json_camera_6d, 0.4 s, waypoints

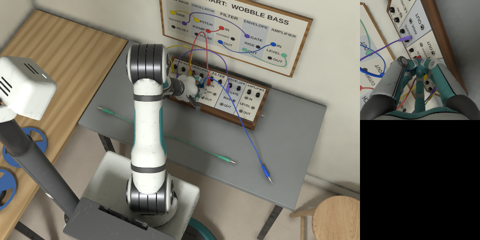R 78 -123 1672, 56 -3 83, -81 -21 54, 4, tips 0 -13 147, 5 -4 143, 6 6 144, -5 6 144, -16 2 147. Base. Camera 2347, -3 -48 -88
{"arm": {"position": [0.078, -0.123, 1.672], "rotation": [-0.156, 0.977, 0.144, -0.813, -0.210, 0.543], "gripper": 0.004, "thumb": [0.000, -0.013, 0.147], "index": [0.005, -0.004, 0.143], "middle": [0.006, 0.006, 0.144], "ring": [-0.005, 0.006, 0.144], "little": [-0.016, 0.002, 0.147]}, "base": [0.000, 0.000, 0.000]}

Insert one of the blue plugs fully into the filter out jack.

{"arm": {"position": [0.082, -0.120, 1.680], "rotation": [-0.127, 0.981, 0.146, -0.799, -0.189, 0.572], "gripper": 0.000, "thumb": [0.001, 0.002, 0.138], "index": [-0.006, 0.002, 0.135], "middle": [-0.003, -0.005, 0.135], "ring": [0.004, -0.005, 0.135], "little": [0.006, -0.002, 0.135]}, "base": [0.000, 0.000, 0.000]}
